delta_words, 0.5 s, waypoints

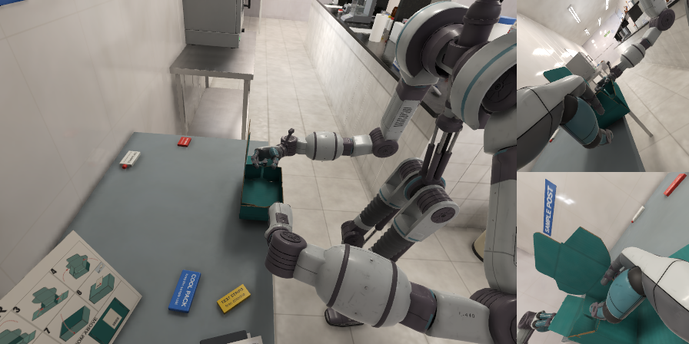R 82 710 918, -4 -5 -100, -100 2 4, 29, tips 27 23 153, 24 90 154, 9 54 84. L 102 685 576, -12 89 44, -4 44 -90, 23, tips 21 -28 154, 22 -88 155, 9 -54 93. Base. Camera 1575, 5 63 78, 100 -8 0

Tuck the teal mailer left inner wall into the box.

R left 2 down 7 tipright 1 open 13t495491500i498511500m500500503 L left 1 down 1 tipaway 0 open 1t500500500i500500500m500500500 B500500500
